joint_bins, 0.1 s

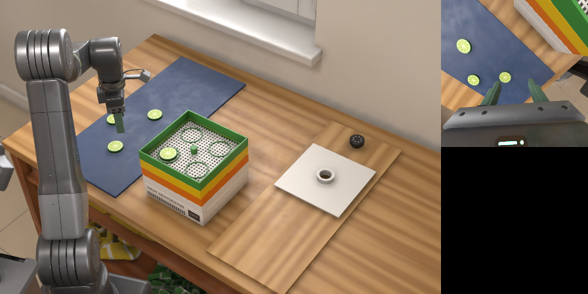R joints -18 34 83 0 63 84, 555 95 140, 0 0 -100, -91 -41 0, 59. Torso joints 469. Base. Camera -714 -622 1352, 69 24 -68, 28 -96 -4

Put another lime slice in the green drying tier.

124 136 126 128 122 132 136 128 128 128 128
